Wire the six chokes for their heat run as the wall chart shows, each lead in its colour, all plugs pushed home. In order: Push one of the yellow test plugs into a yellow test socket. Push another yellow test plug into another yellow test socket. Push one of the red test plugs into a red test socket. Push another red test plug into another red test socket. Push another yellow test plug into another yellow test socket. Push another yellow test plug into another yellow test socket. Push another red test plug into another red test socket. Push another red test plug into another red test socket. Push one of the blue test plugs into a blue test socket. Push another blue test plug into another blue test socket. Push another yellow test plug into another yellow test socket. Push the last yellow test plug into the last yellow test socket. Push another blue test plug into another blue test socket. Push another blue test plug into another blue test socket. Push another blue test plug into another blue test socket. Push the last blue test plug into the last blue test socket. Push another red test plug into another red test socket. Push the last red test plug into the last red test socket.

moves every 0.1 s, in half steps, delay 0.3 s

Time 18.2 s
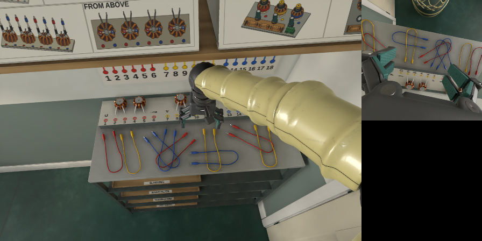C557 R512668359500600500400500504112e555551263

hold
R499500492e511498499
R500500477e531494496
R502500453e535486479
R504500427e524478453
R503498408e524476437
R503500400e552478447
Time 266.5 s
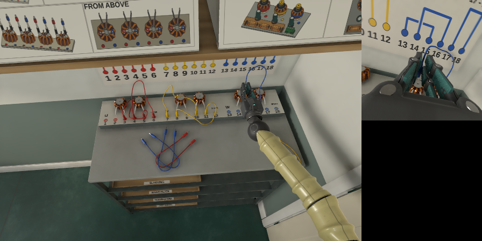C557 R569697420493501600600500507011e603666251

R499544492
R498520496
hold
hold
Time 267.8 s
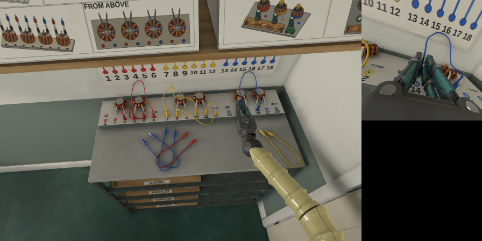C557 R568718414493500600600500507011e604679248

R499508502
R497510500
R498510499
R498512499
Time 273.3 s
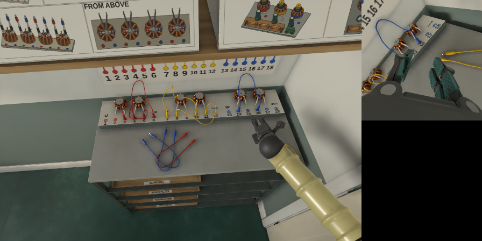C557 R583710381514562577546565439050e610648226

R516494505475538531500
R516492505476538530500
R518492504475540529500
R516494505473540527500
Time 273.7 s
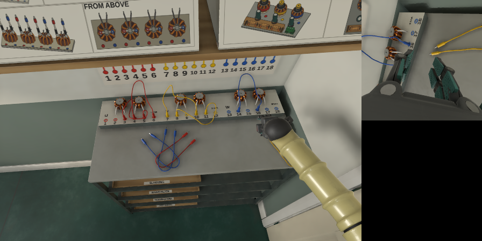C557 R588709381515581557505557418050e607642234

R515496507473542525500
R516496505474542523500
R516494505474544520500
R518498504472544516500
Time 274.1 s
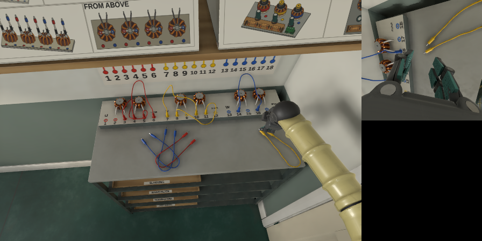C557 R592708382509592537469538413050e603639243

R518504506472544513500
R517518508475540509500
R518538506479534504500
R512562504487520500500
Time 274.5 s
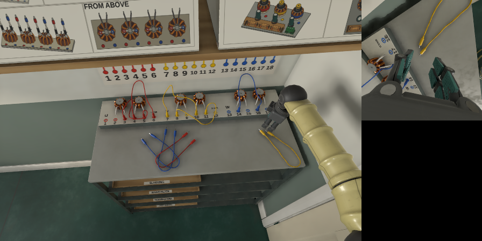C557 R596708383503599516438514423050e596636255

R503580502496508499500
R500570500
R498546499
R498520499
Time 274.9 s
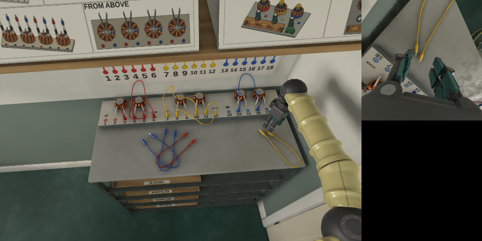C557 R599714385500600501421500439050e591639266

hold
hold
R497498500
R497498500
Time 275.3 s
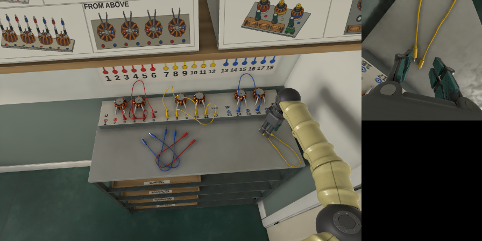C557 R599727385500600500420500440050e591643268

hold
hold
R498496499
hold
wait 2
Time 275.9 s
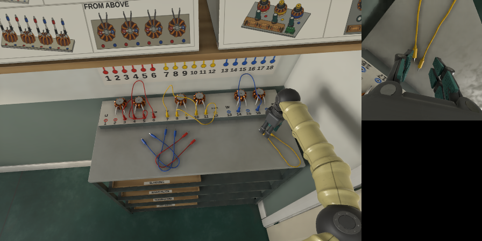C557 R599727385500600500420500440050e591643268

R505500484499504502473
R513504467499506502500
R522508453500510500500e529508457
R521514451500510500500
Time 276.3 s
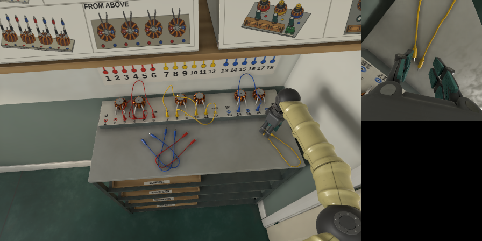C557 R599727384500600500420500440050e591643268

R520524455
R514532466
R508530481
R502522491
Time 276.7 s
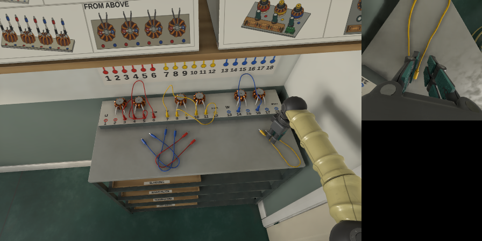C557 R604730375500600500416500446023e596644259

hold
R497502500500502500500
R491498511
R487498520
